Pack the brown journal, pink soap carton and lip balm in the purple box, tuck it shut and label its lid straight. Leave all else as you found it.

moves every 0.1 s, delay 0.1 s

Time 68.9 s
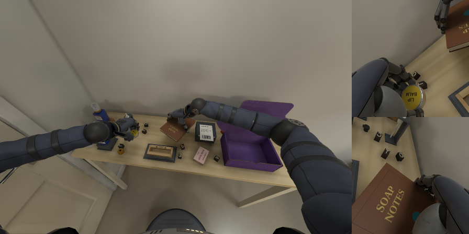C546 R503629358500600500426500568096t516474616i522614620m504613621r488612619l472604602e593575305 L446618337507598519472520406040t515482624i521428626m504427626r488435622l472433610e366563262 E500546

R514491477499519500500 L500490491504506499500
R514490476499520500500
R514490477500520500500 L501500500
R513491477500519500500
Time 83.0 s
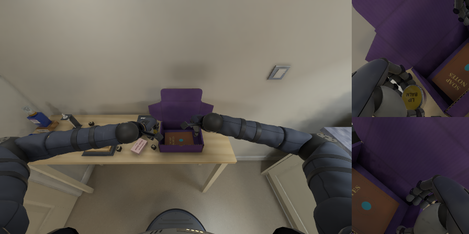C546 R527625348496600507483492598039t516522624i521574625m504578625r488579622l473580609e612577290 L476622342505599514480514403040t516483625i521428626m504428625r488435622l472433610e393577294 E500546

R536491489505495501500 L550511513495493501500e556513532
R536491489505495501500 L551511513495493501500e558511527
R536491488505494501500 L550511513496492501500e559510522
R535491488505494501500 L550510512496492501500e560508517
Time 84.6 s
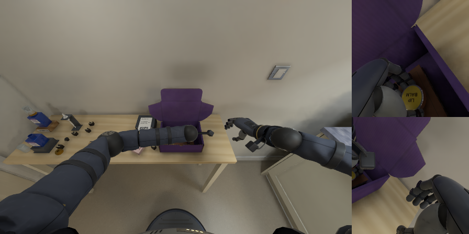C546 R567615336490596527464471589046t515517624i521577625m504577625r488578622l473580609e637557247 L517651352500600500502500400040t515483625i522428626m504428625r488435622l472433610e439592306 E500546

hold
hold
Lt501476495i499515496m501510497
Lt500493499i500504499m500503499
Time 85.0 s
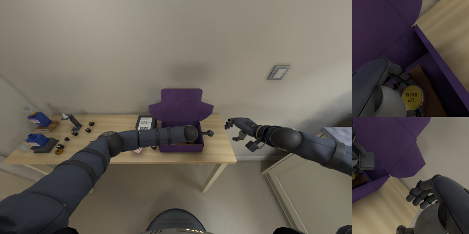C546 R567615336490596527464471589046t515517624i521577625m504577625r488578622l473580609e637557247 L517651352500600500502500400040t515483625i522428626m504428625r488435622l472433610e439592306 E500546

L500499500t500501500i500499500m500499500r500499500l500499500
L500499500t500502500i500497500m500498500r500497500l500497500
Lt500503500i500496500m500497500r500496500l500496500
Lt500503500i500495500m500496500r500494500l500494500
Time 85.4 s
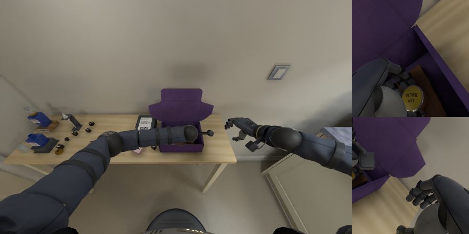C546 R567615336490596527464471589046t515517624i521577625m504577625r488578622l473580609e637557247 L517651352500600500502500400046t515486625i522426626m504426625r488432622l472431610e440592306 E500546

Lt500506500i500491500m500490500r500484500l501487500
Lt500504500m500493500r500487500l501488500
Lt500501500m500495500r500490500
Li499499500l500495499
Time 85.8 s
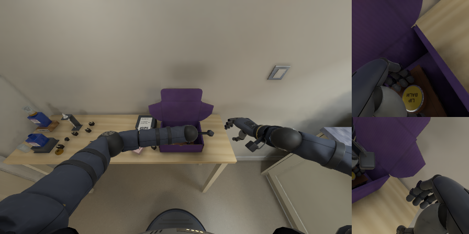C546 R567615336490596527464471589046t515517624i521577625m504577625r488578622l473580609e637557247 L517651352500600500502500400059t515491625i522417626m504418625r488418622l473418610e440592306 E500546

hold
hold
hold
L500498500
L500494500
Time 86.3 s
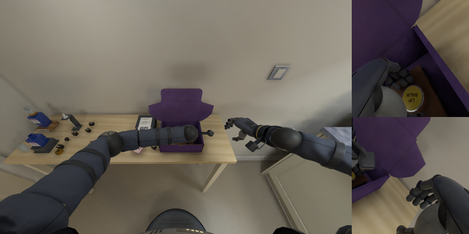C546 R567615336490596527464471589046t515517624i521577625m504577625r488578622l473580609e637557247 L517651352500600500502500400058t515490625i521417626m504417625r488417622l473415609e440592306 E500546

L500481500
L499468500
L499457500e495480510
L499457499e497479510
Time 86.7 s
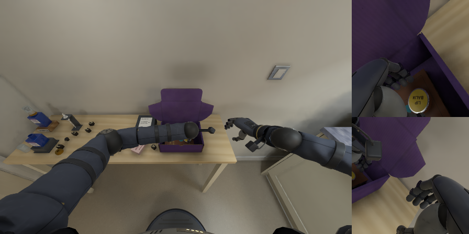C546 R567615336490596527464471589046t515517624i521577625m504577625r488578622l473580609e637557247 L517639352500600500502500400058t515490625i521417626m504417625r488417622l473415609e438587309 E500546

L500473500
hold
L500500500
hold
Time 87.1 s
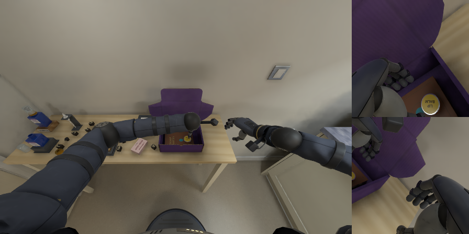C546 R567615336490596527464471589046t515517624i521577625m504577625r488578622l473580609e637557247 L517632352500600500502500400058t515490625i521417626m504417625r488417622l473415609e438584310 E500546

L496499500500499500500t500505500i500495500m500495500r500494500l500494500
L481494500500492500500t500509500i500491500m500490500r500490500l499491499
L466489499500484500500
L458489498500481500500m500495500l500497499
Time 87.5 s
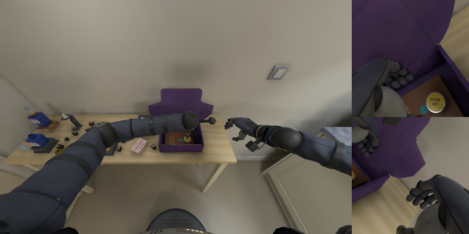C546 R566615336490596527464471589046t515517624i521577625m504577625r488578622l473580609e637557247 L510629352500600500513500401073t515497625i521410626m504409625r488409622l472407608e433584310 E500546

L457493497500481500500e476499496
L457498495500480500500e476500495
L457501494500480500500
L457504493499480500500
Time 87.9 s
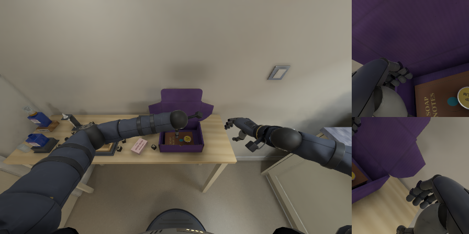C546 R567615336490596527464471589046t515517624i521577625m504577625r488578622l473580609e637557247 L489628350501600501544500410076t515499625i521408626m504408625r488407622l472406608e423585307 E500546

L457504492499481500500
L457504492500481501500
L456505492500481501500e477503489
L457505492499481500500e476500489
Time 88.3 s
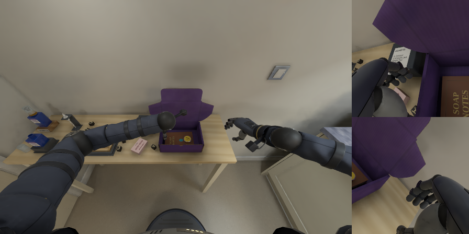C546 R567615336490596527464471589046t515517624i521577625m504577625r488578622l473580609e637557247 L473630347500600501565500424076t515499625i521408626m504408625r488407622l472406607e413588302 E500546

L457504492499481500500e475491492
L457504492500480501500e474480496
L457504493500480501500e474475497
L457504492499481500500e474474495
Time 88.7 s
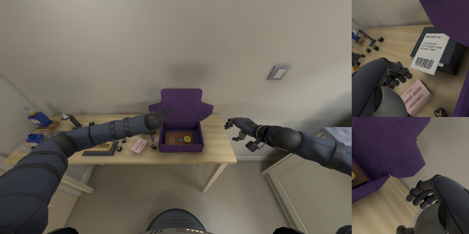C546 R567615336490596527464471589046t515517624i521577625m504577625r488578622l473580609e637557247 L452632343500600501586500449076t515499625i521408626m504408625r488407622l472406607e402581299 E500546

L461503493499483500500e477476494
L476502496500489500500e487486496
Le496495499
hold
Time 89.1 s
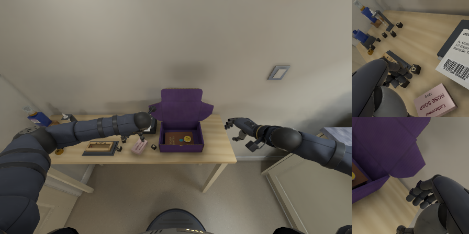C546 R567615336490596527464471589046t515517624i521577625m504577625r488578622l473580609e638557247 L444633341500600501592500461076t515499625i521408626m504408625r488407622l472406607e395575297 E500546

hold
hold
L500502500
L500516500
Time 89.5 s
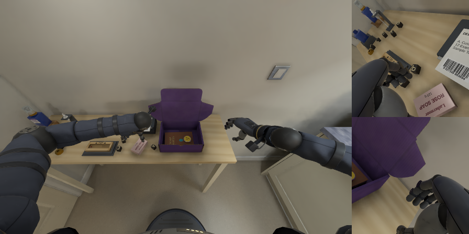C546 R567615336490596527464471589046t515517624i521577625m504577625r488578622l473580609e637557247 L444633341500600500592500461076t515499625i521408626m504408625r488407622l472406607e395575297 E500546

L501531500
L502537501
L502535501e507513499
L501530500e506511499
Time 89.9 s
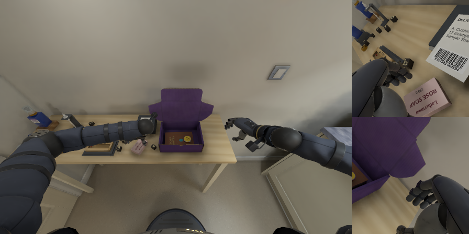C546 R567615336490596527464471589046t515517624i521577625m504577625r488578622l473580609e637557247 L445647341500600500592500461076t515499625i521408626m504408625r488407622l472406607e398581297 E500546

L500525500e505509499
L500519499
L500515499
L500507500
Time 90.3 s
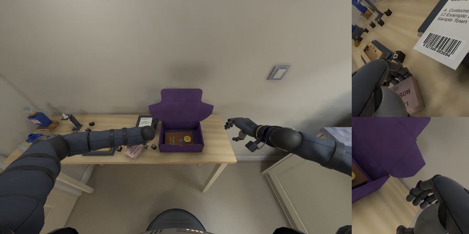C546 R567615336490596527464471589046t515517624i521577625m504577625r488578622l473580609e637557247 L445656341500600500592500461076t515499625i521408626m504408625r487407622l472406607e400584296 E500546

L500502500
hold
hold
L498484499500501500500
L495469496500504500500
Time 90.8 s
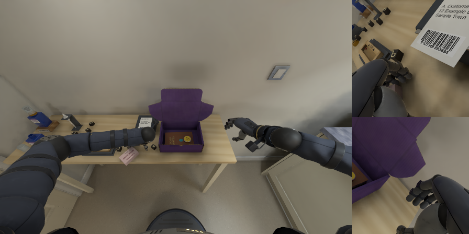C546 R567615336490596527464471589046t515517624i521577625m504577625r488578622l473580609e637557247 L445656341500600500592500460076t515499625i521408626m504408625r487407622l473405607e399584296 E500546

L487470486500509500500
L479481474500514500500
L475487468500517500500e461481472
L476489469500517500500e464481470
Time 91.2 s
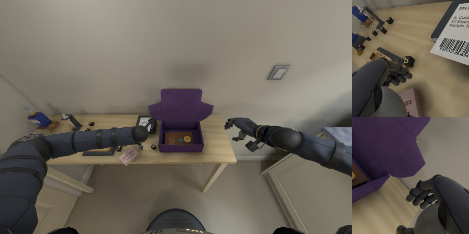C546 R567615336490596527464471589046t515517624i521577625m504577625r488578622l473580609e637557247 L438645334500600501585500447076t515499625i521408626m504408625r487407622l473406607e386576288 E500546

L486493480499511500500e478488480
L496498493
hold
hold
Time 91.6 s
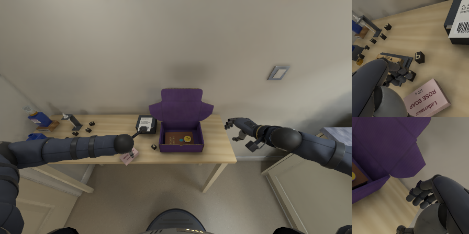C546 R567615336490596527464471589046t515517624i521577625m504577625r488578622l473580609e638557248 L433642327500600500577500436076t515499625i521408626m504408625r487407622l473406607e380573283 E500546

hold
hold
L499512499501498500500
L500525499500497500500
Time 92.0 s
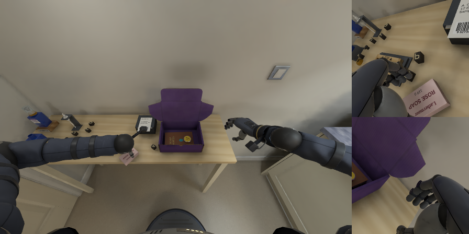C546 R567615336490596527464471589046t515517624i521577625m504577625r488578622l473580609e638557248 L433643327500600500577500436076t515499625i521408626m504408625r487407622l473406607e381574283 E500546

L501528500500498500500
L500523501
L499517499
L500512499
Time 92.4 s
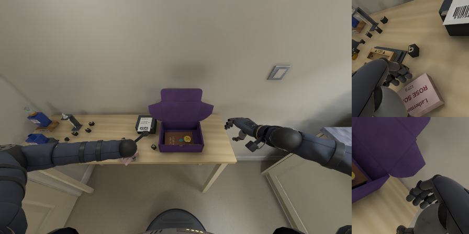C546 R567615336490596527464471589046t515517624i521577625m504577625r488578622l473580609e637557247 L433654327500600500579500438076t515499625i521408626m504408625r487407622l473406607e383579283 E500546

L500507499
L500502500
hold
hold
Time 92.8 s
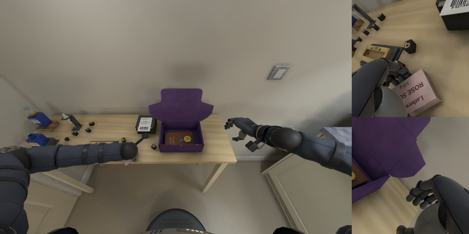C546 R567615336490596527464471589046t515517624i521577625m504577625r488578622l473580609e637557247 L433656327500600500579500438076t515499625i521408626m504408625r487407622l473406607e383580283 E500546

Lt500497500i500503500m500504500r500504500l500504501
Lt500489500i500511500m500512500r500511500l500511502
Lm500512500r500511500l500511501
Lt500490500i500511500m500512500r500511500l500513500
Lt500491500i500511500m500499500r500512500l500511500
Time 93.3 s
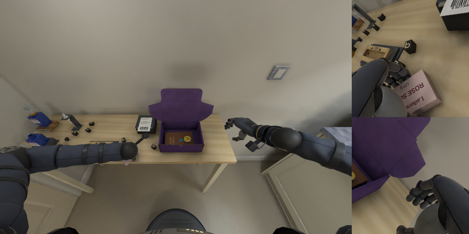C546 R567615336490596527464471589046t515517624i521577625m504577625r488578622l473580609e637557247 L433656327500600500579500438056t515489625i521419626m504419626r488418622l473419609e383580283 E500546

Lt500501500i500501500m500500499r500506500l500503500
Lt500492499i500502499m500501499r500501500
Lt500482498i500505499m500506499r500502499l500498500
Lt500476496i500509498m500506499l500501500
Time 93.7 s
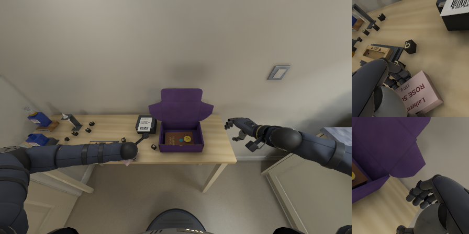C546 R567615336490596527464471589046t515517624i521577625m504577625r488578622l473580609e637557247 L433656327500600500579500438054t516489625i521420625m504420625r487421622l473422609e383580283 E500546

Lt500479497i500510499r500503499
Lt499477496i500513498m500508499
L500497500
L500492500r501503500e499494502
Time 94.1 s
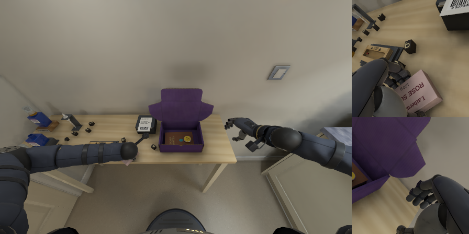C546 R567615336490596527464471589046t515517624i521577625m504577625r488578622l473580609e637557247 L433656327500600500579500438053t516488624i521420625m504421625r487421622l473422609e383580283 E500546

L500480500e496488502
L500469500
L500463500
L500462500
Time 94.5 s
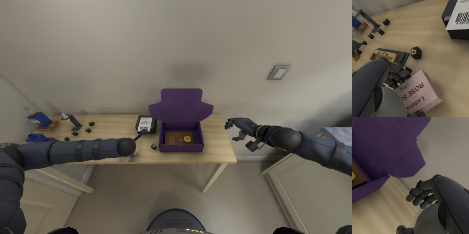C546 R567615336490596527464471589046t515517624i521577625m504577625r488578622l473580609e637557247 L433645327500600500579500438053t516488624i521420625m504421625r488421622l472422609e381575283 E500546

L500463500
L500466500e496484501
L500478500t498477497i500512499
hold
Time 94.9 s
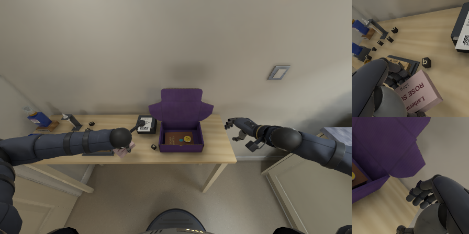C546 R567615336490596527464471589046t515517624i521577625m504577625r488578622l473580609e637557247 L433631327500600500579500438053t516488624i521421625m504421625r488421622l472422609e379569283 E500546

R500500500
hold
hold
hold
R499492507498502506500t500505500i500495500m500496500r500495500l500494500 L518500507500507500500
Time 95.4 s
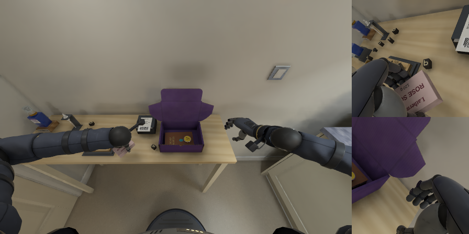C546 R567615336490596527464471589046t515517624i521577625m504577625r488578622l473580609e637557247 L433631327500600500579500438053t515489625i521421625m504421625r488421622l473422609e379569283 E500546

R497484515496504511500 L536500515500515500500
R496481519496505513500i500495500m500496500r500495500 L545499520500518500500
R497481519496505513500t500503500i500498500m500499500r500497500 L545499520500518500500e527501526
R496480518495505514500t501513498i500493499m500497500 L545499518500518500500e525499524
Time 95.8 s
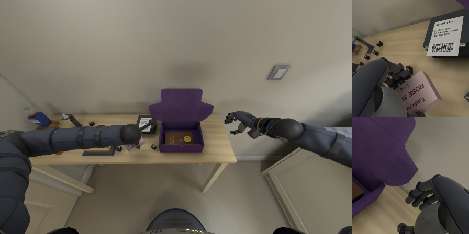C546 R564607343475594522475471592036t515522624i521572625m504573625r488573622l473574609e637558250 L450631334500600500562500421053t515489625i521421625m504421625r488421622l473422609e389571293 E500546

R495480517495505513500t500503500i500498500m500499500 L544499517500518500500e526499522
R495480516496505513500t501512497i500493498m500496499 L543500517500518500500e526499520
R496481517496505513500t499494501i500503500m500499500 L543500518501518499500
R497482518495505513500t499494501 L544499519501518499500
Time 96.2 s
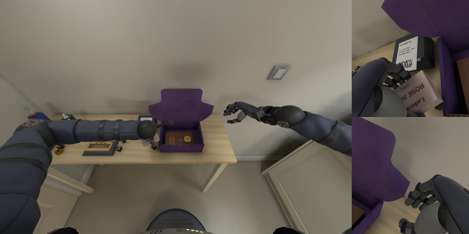C546 R562599350458589518487474596022t516531623i521566624m504570624r488572622l473574609e636558255 L469632342500600500539500408053t515489625i521421625m504421625r488421622l473422609e400571302 E500546

R496483518495505513500m500501501 L544499519500518500500
R497487517496505513500i500502501 L543499518500518500500e528497515
R497491517496505513500 L542500517500518499500e526496513
R498496518496506513500 L537504515501516499500e524499510
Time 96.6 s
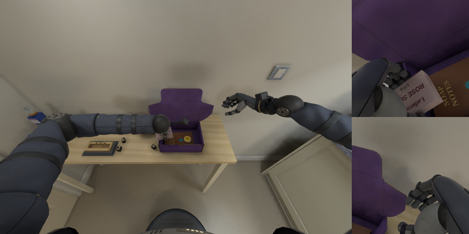C546 R560593358443580516499480598034t515523624i521571625m504571625r488572622l473574609e634559260 L487632350500600499513499401053t515489625i521421625m504421625r488421622l473422609e412570309 E500546

R499501518496506513500 L529512512501512499500
R500508518495505513500 L516523507500507499500
R500512518495505513500 L504531502
R500516518496505513500 L499533499
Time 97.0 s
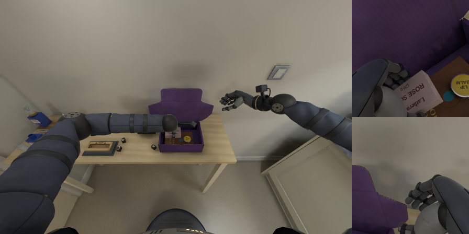C546 R559595366429569515509488599034t515523624i521571626m504571625r488572622l473574609e632563265 L496640354500600499501499400053t515489625i521421625m504421625r488421622l473422609e418574310 E500546

R500518518496505513500 L499529499
R501520518495505513500e493511512 L500521499e504509498
R502519517496505512500 L500514500
R502512511498504508500
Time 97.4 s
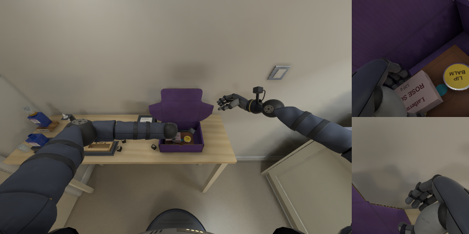C546 R559602374418555517518497598034t515523624i521571626m504571625r488572622l473574609e629568270 L496650354500600500501500400053t515489625i521421625m504421625r488421622l473422609e420579308 E500546

R500505503 L499502499
hold
hold
hold
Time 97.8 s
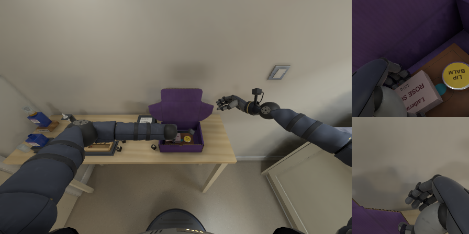C546 R559604375417553518520498598034t515523624i521571626m504571625r488572622l473574609e628569271 L496651354500600500501500400053t515489625i521421625m504421625r488421622l473422609e420580309 E500546

hold
hold
L500500501
hold
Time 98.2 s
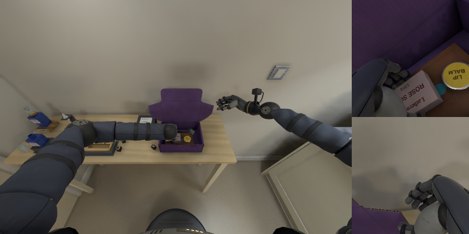C546 R559604374417553517520498598034t515523624i521571626m504571625r488572622l473574609e628569270 L495651354500600500501500400053t515489625i521421625m504421625r488421622l473422609e420580308 E500546

hold
R500500500
hold
Lt499488499i500506500m500504500r500501500
Lt499500500i500501500m500501500r500501500l500500501
Lt500501500i500498500m500498500r500498500l500498500
Lt500502500i500497500m500497500r500497500l500497500
Lt500503500i500496500m500496500r500495500l500496499
Lt500506500i500493500m500493500r500492500l500490500
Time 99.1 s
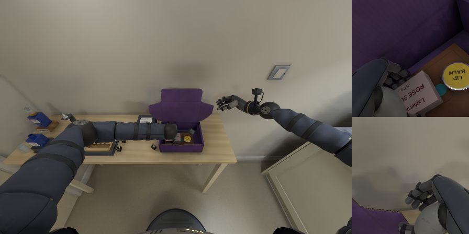C546 R559604375417553518520498598034t515523624i521571626m504571625r488572622l473574609e628569271 L496651354500600500501500400058t515491625i521419626m504419625r487419622l473420609e420580308 E500546

Lt500504500l500490500
Lt500501500
hold
L500499499
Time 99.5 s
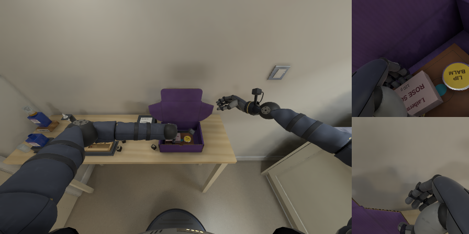C546 R559604375417553517520498598034t515523624i521571626m504571625r488572622l473574609e628569271 L496651354500600500501500400068t515495625i521412626m504413625r487412622l473411609e420580308 E500546

hold
L500498500
L500490500
L500478500
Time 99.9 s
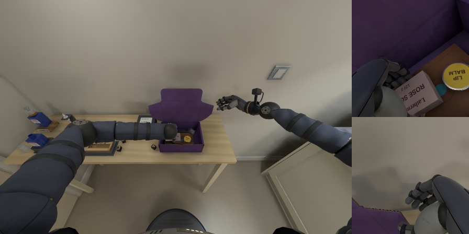C546 R559604375417553517520498598034t515523624i521571626m504571625r488572622l473574609e628569271 L496649354500600500501500400068t515495625i521412626m504413625r487412622l473411609e420579309 E500546

L500467500
L500461500e495479505
L501458499503500500500e495476505
L502455498508500501500e495478504
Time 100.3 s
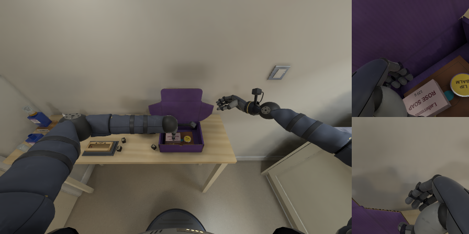C546 R559604375417553517520498598034t515523624i521571626m504571625r488572622l473574609e628569271 L496633354501600502501502400068t515495625i521412626m504412625r487412622l473411609e417571310 E500546

L503453497512500501500e498479504
L504451497514500500500
L505451497515500500500
L505451497515500500500
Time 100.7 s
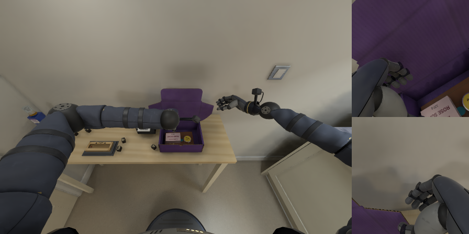C546 R559604375417553517520498598034t515523624i521571626m504571625r488572622l473574609e628569271 L498610353500597524501524403068t515495625i521412626m504412625r487412622l473411609e417562312 E500546

L505452497515500500500e504477504
L505452497516500500500
L505451497516500501500
L504451497515500501500
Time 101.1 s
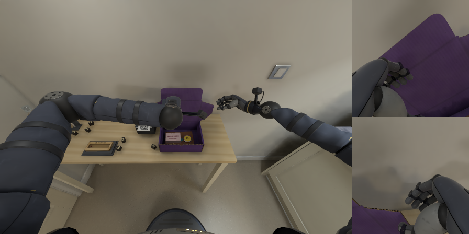C546 R559603375417553517520498598034t515523624i521571626m504571625r488572622l473574609e628569271 L499590353500590544501544410068t515495625i521412626m504412625r487412622l473411609e419553313 E500546

L504457502515500500500e506479502
L503466510516500500500e504483501
L502478523516500500500e503489500
L501492537516500500500e500499500
